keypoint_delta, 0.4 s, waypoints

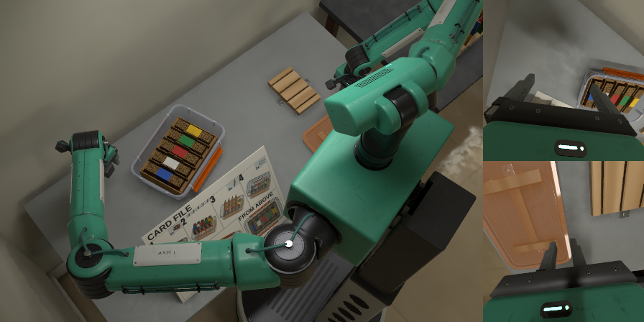R 395 1665 988, 0 100 -1, -64 1 77, 27. L -339 1548 643, 0 100 0, 48 0 88, 110. Base. Camera 1749, 3 91 41, 100 -3 0

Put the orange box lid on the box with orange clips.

R458546470 L500500500 B500500500
